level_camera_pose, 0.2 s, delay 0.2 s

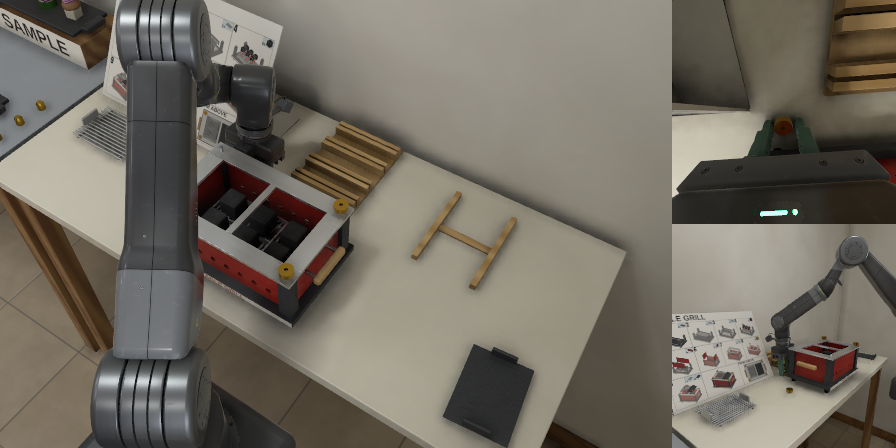R -147 969 884, -7 99 -12, 84 0 -54, 32. Base. Camera 984, 1 78 63, 100 -2 0
R463742471493599488584500446032 B500500500

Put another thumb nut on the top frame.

R463739471493599488584500446000
